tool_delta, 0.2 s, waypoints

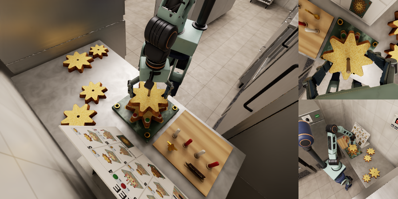R 51 483 346, -1 100 0, -100 -1 -4, 131. Base. Camera 608, 9 82 56, 99 -11 0

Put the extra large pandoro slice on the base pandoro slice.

R500500529500501500497 B500500500
